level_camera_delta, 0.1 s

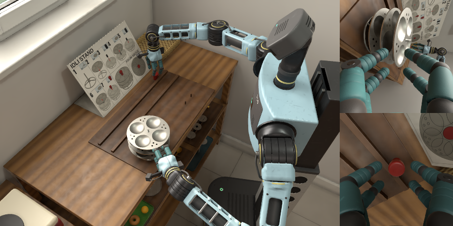R -82 1050 1231, 0 100 0, -41 0 91, 43, tips 19 -30 131, 19 30 131, -19 30 131, -19 -30 131. L -39 976 649, -34 41 85, -16 -91 38, 24, tips 18 20 131, 19 -20 131, -19 -20 131, -19 20 131. Base. Camera 1127, 0 75 66, 100 0 0

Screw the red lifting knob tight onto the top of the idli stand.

R499521501500500500501t500500500i500500500m500500500r500500500 L500500500500500500501t500500500i500500500m500500501r500501500 B500500500
